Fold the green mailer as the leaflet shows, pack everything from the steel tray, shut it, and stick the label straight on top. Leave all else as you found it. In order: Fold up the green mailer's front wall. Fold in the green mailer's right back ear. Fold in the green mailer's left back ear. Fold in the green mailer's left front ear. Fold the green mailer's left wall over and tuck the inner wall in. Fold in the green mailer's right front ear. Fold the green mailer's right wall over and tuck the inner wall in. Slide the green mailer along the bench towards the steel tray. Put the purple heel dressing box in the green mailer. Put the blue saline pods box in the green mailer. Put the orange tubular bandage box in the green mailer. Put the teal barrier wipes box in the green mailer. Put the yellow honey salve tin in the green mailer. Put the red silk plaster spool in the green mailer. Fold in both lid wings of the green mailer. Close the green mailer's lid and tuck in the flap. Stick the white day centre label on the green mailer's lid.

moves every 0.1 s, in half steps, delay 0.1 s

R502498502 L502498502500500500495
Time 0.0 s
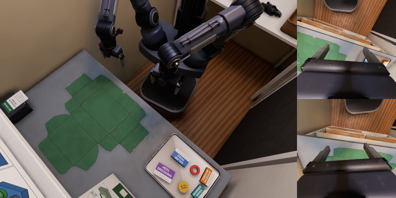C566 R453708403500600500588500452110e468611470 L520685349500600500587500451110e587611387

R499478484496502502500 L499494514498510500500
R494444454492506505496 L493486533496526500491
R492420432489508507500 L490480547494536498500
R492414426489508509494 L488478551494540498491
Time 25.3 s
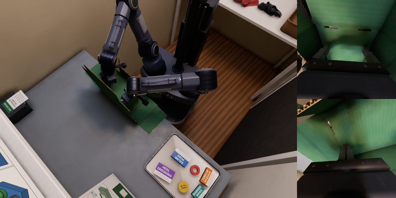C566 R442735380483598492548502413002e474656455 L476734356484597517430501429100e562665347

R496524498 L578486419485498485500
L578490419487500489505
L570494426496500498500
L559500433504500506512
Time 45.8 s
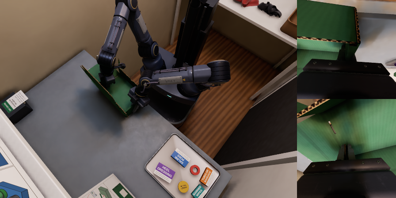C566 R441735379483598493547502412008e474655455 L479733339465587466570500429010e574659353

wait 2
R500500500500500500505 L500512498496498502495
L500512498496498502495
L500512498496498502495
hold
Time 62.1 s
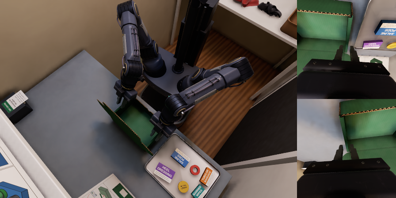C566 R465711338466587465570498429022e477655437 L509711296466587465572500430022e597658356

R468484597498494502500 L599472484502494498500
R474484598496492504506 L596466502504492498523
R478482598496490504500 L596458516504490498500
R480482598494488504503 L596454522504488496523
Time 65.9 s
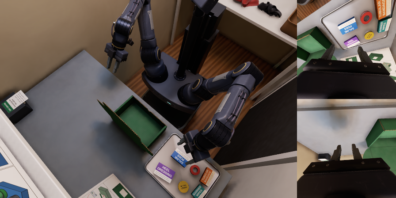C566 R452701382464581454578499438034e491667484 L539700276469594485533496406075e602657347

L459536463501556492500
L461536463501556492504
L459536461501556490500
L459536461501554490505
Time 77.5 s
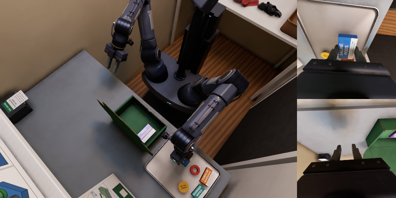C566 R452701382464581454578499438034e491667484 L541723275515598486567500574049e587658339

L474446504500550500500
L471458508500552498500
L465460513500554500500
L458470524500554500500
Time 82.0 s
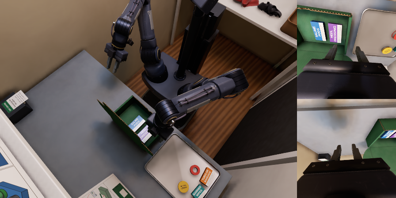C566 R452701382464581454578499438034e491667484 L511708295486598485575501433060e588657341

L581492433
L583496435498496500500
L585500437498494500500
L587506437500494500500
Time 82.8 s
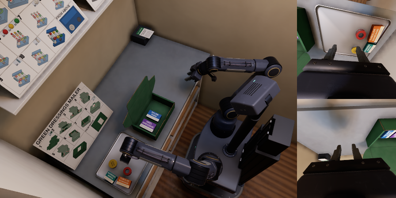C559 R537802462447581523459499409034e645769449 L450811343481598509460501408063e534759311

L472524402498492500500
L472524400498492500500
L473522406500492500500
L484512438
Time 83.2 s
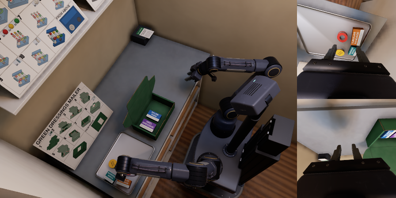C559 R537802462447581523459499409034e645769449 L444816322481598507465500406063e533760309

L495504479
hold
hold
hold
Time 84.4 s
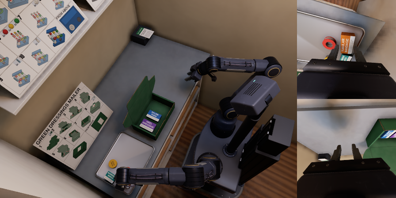C559 R537802462447581523459499409034e645769449 L441830315480598507466500406049e530761308

L502530500
L500518500
hold
L502500498
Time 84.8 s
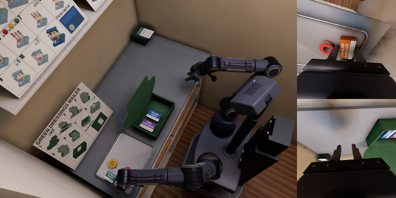C559 R537802462447581523459499409034e645769449 L441836315480598507466500406049e529762308

L502498498500500500481
hold
hold
hold
hold
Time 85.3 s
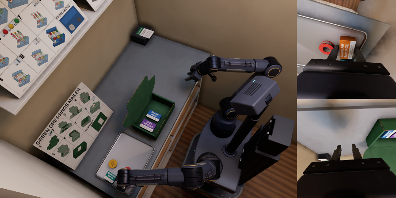C559 R537802462447581523459499409034e645769449 L441836315480598507466500406049e529762308

hold
L502492500
L502460500
L502426502
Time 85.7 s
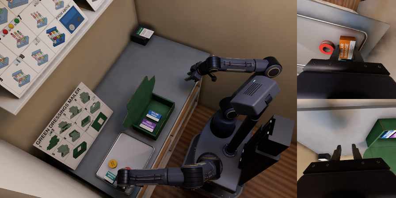C559 R537802462447581523459499409034e645769449 L441835315480598507466500406040e529762308

L508416524500502500500
L516422549500504500500
L525440577500506500500
L531458594500506500500
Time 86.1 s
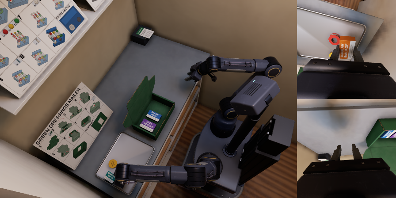C559 R537802462447581523459499409034e645769449 L442822318480598507465500406040e532760309

L535466605500506500500
L537468606500508498500
L537470604500508498500
L537476604500506500500
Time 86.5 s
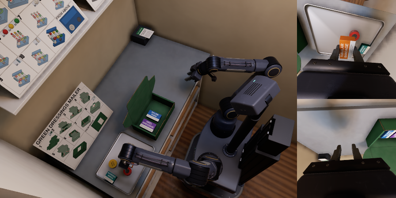C559 R537802462447581523459499409034e645769449 L449812341481598508460500408040e534759311

L541482604500506500500
L545488603
L546496601502504500500
L551502604502504500500
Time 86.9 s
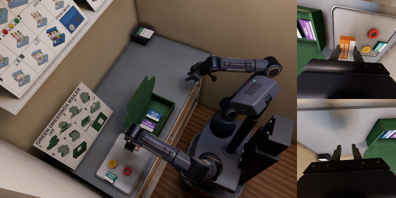C559 R537802462447581523459499409034e645769449 L457808362481598508457499410040e533759315

L552506600500504500500e482502521
L553508596
L554510598500502500500
L554510598502504500500
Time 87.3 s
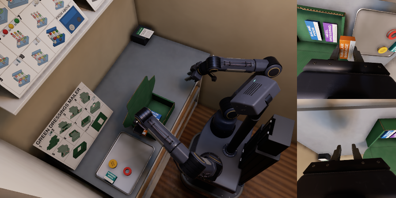C559 R537802462447581523459499409034e645768449 L468809384481598509455499411040e530759320

L554510600
L552510598
L554508598500502500500
L556508601500504500500
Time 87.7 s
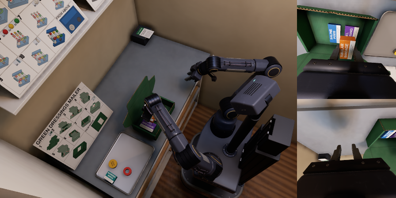C559 R537802462447581523459499409034e645769449 L478812405481598509453500412040e526759330

L554510600
L548510589502502500500
L533506558502502500500
hold
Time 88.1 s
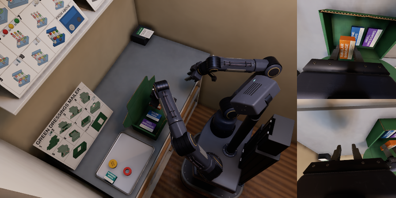C559 R537802463447581523459499409034e645769449 L489814425482598509452499412040e523762345

hold
L501498496
hold
hold
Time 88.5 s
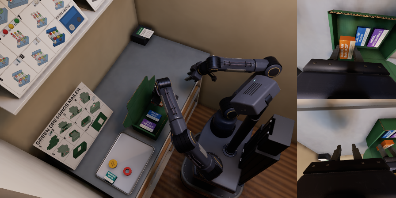C559 R537802463447581523459499409034e645769449 L491814428482598510451500413040e523762347

hold
L501498496
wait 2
L500498498
hold
L500518498
L500552498
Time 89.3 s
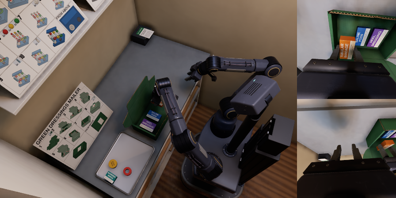C559 R537802463447581523459499409034e645769449 L491814428482598510451500413040e524762347

L501578496
L503584496
L502572498
L502550498
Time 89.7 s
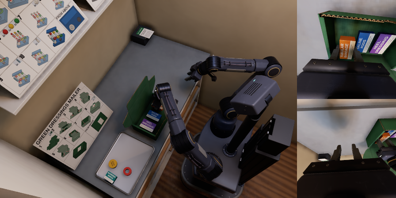C559 R537802463447581523459499409034e645769449 L491826428482598510451500413040e522763347

L500528498500500500510
L500510498500500500508
hold
hold
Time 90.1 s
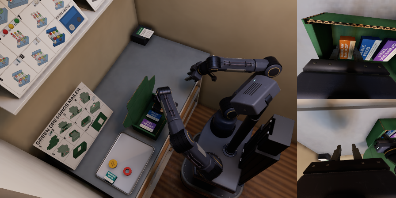C559 R537802463447581523459499409034e645768449 L491836428482598510451500413041e521763348

L502476498
L502436498
L500404498
L499392496
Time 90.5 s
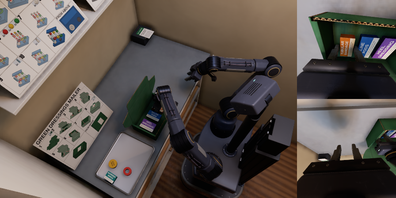C559 R537802463447581523459499409034e645769449 L491830428482598510451500413048e522763347

L488412474500494500505
L470444438500486500500
L455472409500480500511
L448484398500476500500
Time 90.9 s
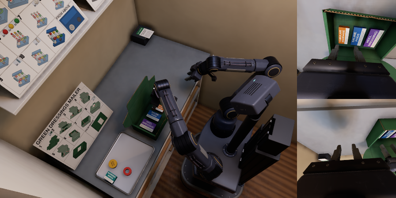C559 R537802463447581523459499409034e645769449 L488813422481598509455500411049e525761343

L449490396500476500505
L447492396500476500500
L447490396500476500505
L446490398500476500500
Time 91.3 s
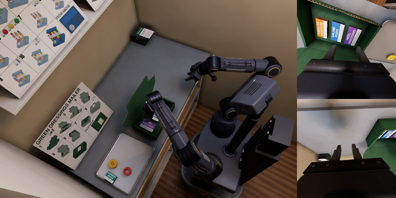C559 R537802462447581523459499409034e645769449 L477810401480598506471500404064e528759330

L448490398498476500505
L449490396498476500500
L447490396500474500505
L446492398500474502500
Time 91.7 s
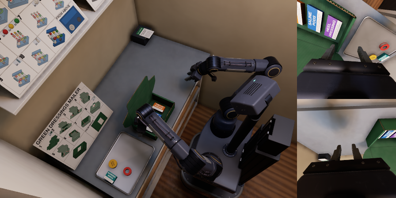C559 R537802462447581523459499409034e645769449 L466809380480598503488500401074e531758321

L444498399498468502500
L439502403500462500500
L437508406500456500503
L432512409500450500500e467514501
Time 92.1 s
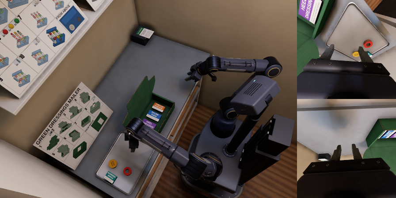C559 R537802462447581523459499409034e645769449 L454808359480598498511500401079e531759318

L433516416498446502500
L433520418498444502500
L434522420500442502500
L434522422500442500500
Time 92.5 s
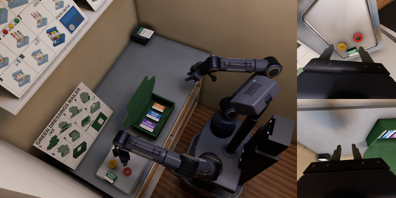C559 R537802462447581523459499409034e645769449 L441811343481598491542500409082e523762319

L434522422500444500500
L436522424500446502500
L450518439500456502500
L477508470500478502500
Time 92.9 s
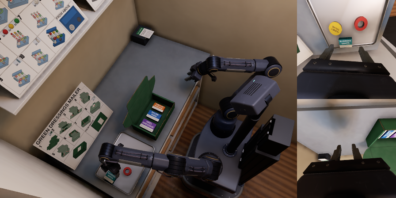C559 R537802462447581523459499409034e645769449 L425816325487598484578500438082e510770323

L497498493500494502500
hold
hold
hold
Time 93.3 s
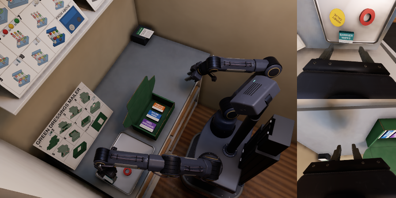C559 R537802462447581523459499409034e645769449 L422818321489598483584500446082e506772323

hold
L502498502
hold
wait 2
L500522500500500500496
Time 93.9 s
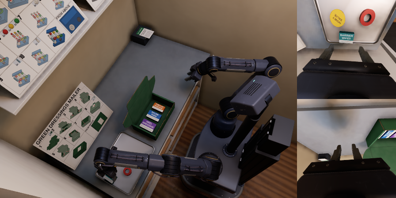C559 R537802462447581523459499409034e645769449 L422818321488598483584500446082e506772323

L500544500500500500491
L500554500
L500550500
L500542500
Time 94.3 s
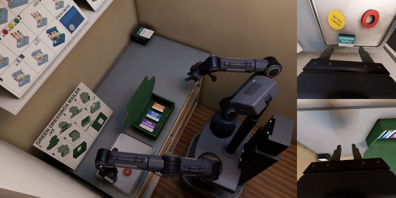C559 R537802462447581523459499409034e645769449 L422825321489598482584500446079e506772323

L502534500
L502530500
L502526500500500500475
L502514498
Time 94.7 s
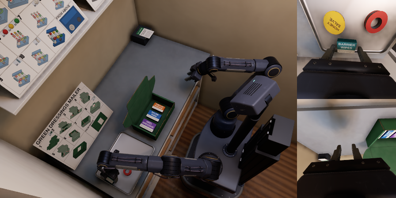C559 R537802462447581523459499409034e645769449 L422833321489598482584500446073e506772322

L502506498
hold
L502500500
L502470500
L504434503500502500500
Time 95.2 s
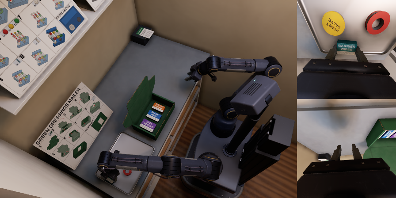C559 R537802462447581523459499409034e645769449 L422835321489598482584500446058e506773322

L516416515500512500500
L528422529500526500500
L541446544500540500500
L548466553500550500500
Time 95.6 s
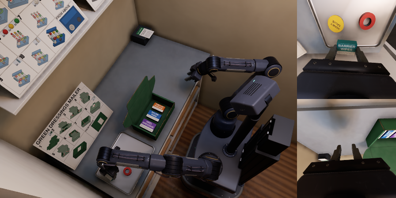C559 R537802462447581523459499409034e645769449 L424821324487598484579500439058e509770323

L553476558500554500500
L553478558500554500500
L553478558500554500500
L555476560500554498500
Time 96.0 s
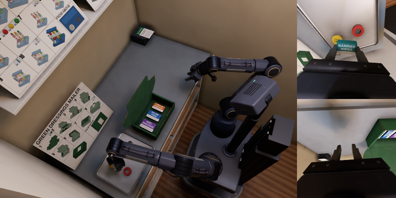C559 R537802462447581523459499409034e645769449 L435815336482598489551500414058e520763320

L555478560500554498500
L556478564500554500500
L559482571500554500500
L562484577500554500500
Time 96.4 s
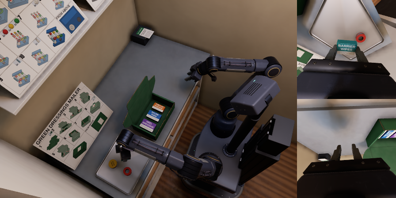C559 R537802462447581523459499409034e645769449 L444811347479598496519500402058e528760317

L559492583500548498500
L558498591502542498500
L557508597500536498500
L553512594500528500500
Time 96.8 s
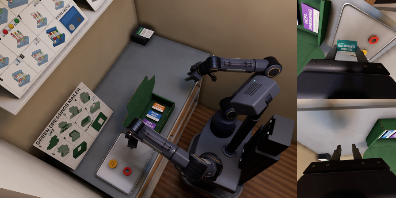C559 R537802462447581523459499409034e645769449 L458809366480598504479500402058e532759317

L551516596500524500500
L550516598502524500500
L550516598502524500500e477506531
L546514589502522500500
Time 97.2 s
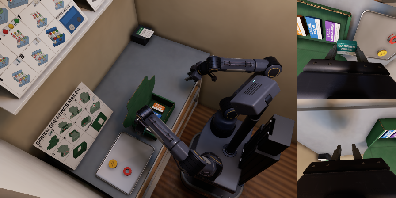C559 R537802462447581523459499409034e645769449 L468812387481598508461499408058e530758322

L529510554500514500500
hold
hold
L500498498
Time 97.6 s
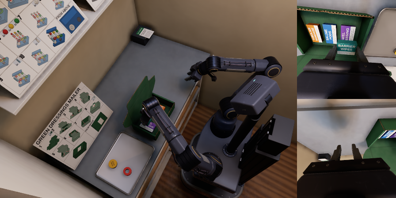C559 R537802463447581523459499409034e645769449 L474814399481598510451499413058e527759327

L500504498
L500526498
L500552498
L502564498
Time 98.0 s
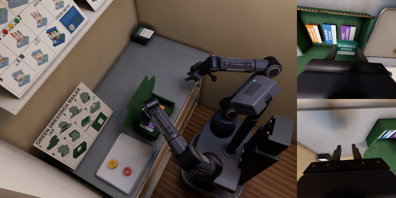C559 R537802462447581523459499409034e645769449 L474816399482598510451500413058e526759327

L502564498
L502552498
L500538498500500500510
L500518498500500500508
